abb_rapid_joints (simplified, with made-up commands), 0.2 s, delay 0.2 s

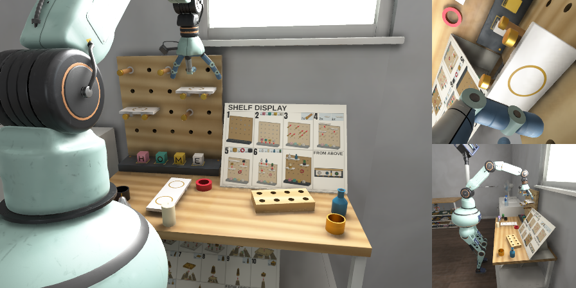R joints 6 37 67 2 63 -6, 633 -64 350, 13 1 -99, 99 -2 13, 133, tips 0 28 105, 84 48 139, -85 49 139. Torso joints 301. Base. Camera -424 -311 502, 93 15 -33, 15 -99 -2
MoveAbsJ [6.4,36.8,66.5,2.3,63.5,-5.9], v10, fine, tool0;
g_MoveTo 132.6;
Set_thumb [0.0,28.4,104.7];
Set_index [84.2,48.1,139.1];
Set_middle [-84.5,48.7,138.7];
Set_torso [301.1];
Set_base [0.0,0.0,0.0];

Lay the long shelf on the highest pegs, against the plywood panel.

MoveAbsJ [6.7,36.9,69.3,-3.4,73.4,-11.0], v300, fine, tool0;
g_MoveTo 132.8;
Set_thumb [0.0,28.4,108.7];
Set_index [84.6,48.2,138.4];
Set_middle [-84.4,48.8,138.8];
